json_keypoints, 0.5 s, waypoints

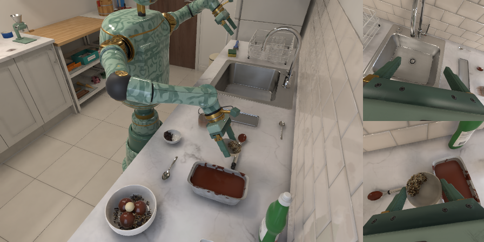R 615 -358 129, 55 -12 -83, -3 -99 13, 83. L 417 381 330, 71 6 -70, 8 -100 0, 110. Base. Camera 687 -973 716, -31 72 -62, 91 40 0
{"right": {"points": [549.0, -342.9, 228.4, 616.7, -306.4, 122.8, 613.3, -409.0, 135.9]}, "left": {"points": [332.3, 373.8, 414.7, 422.9, 316.4, 330.3, 412.0, 445.9, 330.5]}, "base": [0.0, 0.0, 0.000]}

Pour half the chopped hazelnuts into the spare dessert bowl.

{"right": {"points": [621.7, -267.2, 186.5, 699.8, -218.8, 94.8, 703.2, -317.8, 99.0]}, "left": {"points": [331.7, 373.8, 414.1, 422.3, 316.2, 329.8, 411.5, 445.8, 330.0]}}
